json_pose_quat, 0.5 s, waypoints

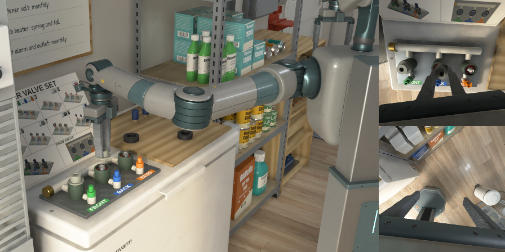R 503 -140 1162, 0 0 -100, 0 -100 0, 128. L 100 823 966, 1 0 -100, 82 -57 1, 32. Base. Camera -1382 915 1691, 89 -22 -40, -23 -97 4
{"right": {"position": [0.503, -0.140, 1.162], "rotation": [0.000, 1.000, -0.001, -0.001], "gripper": 0.128}, "left": {"position": [0.100, 0.823, 0.966], "rotation": [0.003, 0.887, 0.461, 0.001], "gripper": 0.032}, "base": [0.000, 0.000, 0.000]}

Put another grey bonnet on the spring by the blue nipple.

{"right": {"position": [0.504, -0.140, 1.162], "rotation": [0.000, 1.000, 0.000, -0.001]}, "left": {"position": [0.087, 0.827, 0.966], "rotation": [0.000, 0.887, 0.461, 0.000], "gripper": 0.028}}
